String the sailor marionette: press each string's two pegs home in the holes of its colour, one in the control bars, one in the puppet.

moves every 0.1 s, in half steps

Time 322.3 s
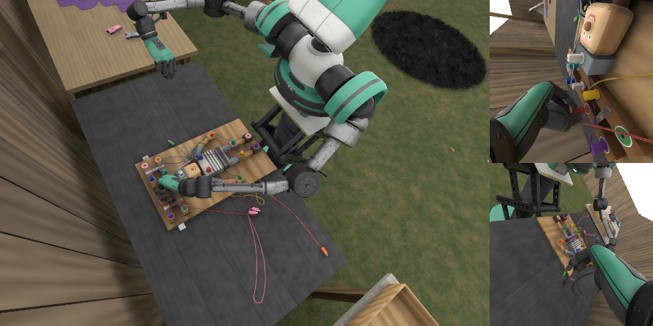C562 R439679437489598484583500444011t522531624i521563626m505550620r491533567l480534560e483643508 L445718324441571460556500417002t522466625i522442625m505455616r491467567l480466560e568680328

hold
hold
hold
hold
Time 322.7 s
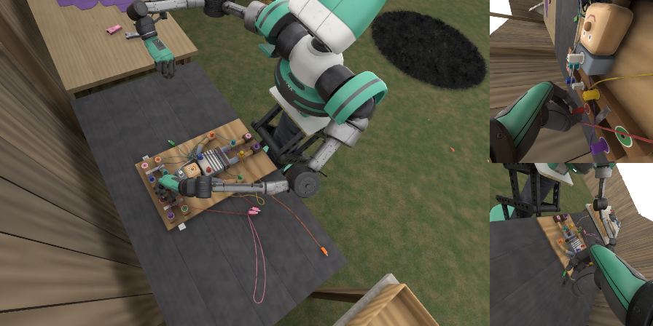C562 R439679437489598484583500444011t522531624i521563626m505550620r491533567l480534560e483643508 L445718324441571460556500417002t522466625i522442625m505455616r491467567l480466560e568680328

hold
hold
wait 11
L497498501
L496498499
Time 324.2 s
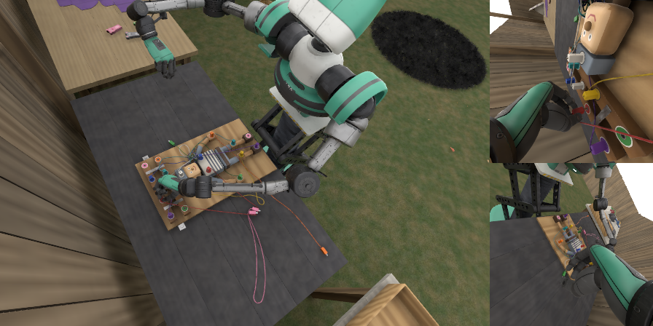C562 R439679437489598484583500444011t522531624i521563626m505550620r491533567l480534560e483643508 L445718324441571460556500417002t522466625i522442625m505455616r491467567l480466560e568680328

hold
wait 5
L500502500
L500506500
L500508500
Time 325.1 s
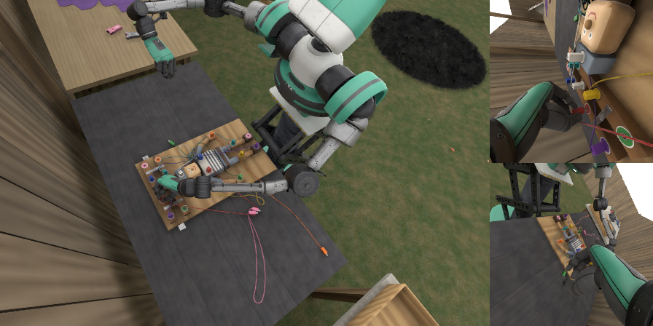C562 R439679437489598484583500444011t522531624i521563626m505550620r491533567l480534560e483643508 L444718324442571460556500417002t522466625i522442625m505455616r491467567l480466560e568680329

L500508500
L500506500
hold
Lt499498500i499502500
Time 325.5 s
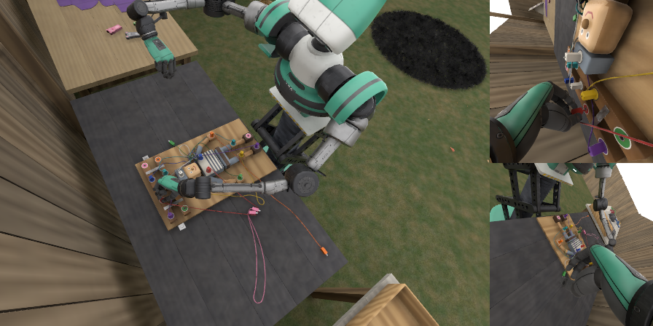C562 R440679437489598483583500444011t522531624i521563626m505550620r491533567l480534560e483643508 L445719324441571460556500417002t522466625i522442625m505456616r491467567l480466560e568680329

Lt498496500i499504500
Lt498494500
Lt500492499i499505499m500499502
Lt502491497i500506498
